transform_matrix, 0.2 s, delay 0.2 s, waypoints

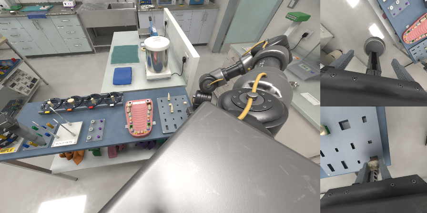R 228 -494 65, 1 0 -100, -62 -79 -1, 31. L 371 112 463, 0 0 -100, 0 -100 0, 110. Base. Head -47 52. Camera 102 -55 718, 43 -45 -78, -73 -69 0
right matrix: 0.788 -0.616 0.006 0.228 -0.616 -0.788 0.002 -0.494 0.003 -0.005 -1.000 0.065; gripper: 0.031
left matrix: 1.000 0.001 0.000 0.371 0.001 -1.000 0.000 0.112 0.000 0.000 -1.000 0.463; gripper: 0.110
base: 0.000 0.000 0.000
head: -0.813 0.901

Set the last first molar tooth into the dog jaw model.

right matrix: 0.791 -0.612 -0.001 0.278 -0.612 -0.791 0.003 -0.474 -0.003 -0.001 -1.000 0.125; gripper: 0.000
left matrix: 1.000 0.002 0.000 0.371 0.002 -1.000 0.000 0.111 0.000 0.000 -1.000 0.462
